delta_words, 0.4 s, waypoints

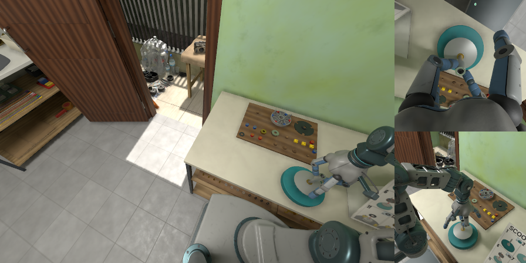R 490 589 186, 0 100 0, -72 0 69, 20, tips 0 -19 157, 98 0 156, 0 20 157, -97 0 156. Base. Camera 1543, 0 83 56, 100 0 0

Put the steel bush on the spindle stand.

R left 1 down 42 near 1 close 15t500505497i500500500m500491496r500500500 B500500500
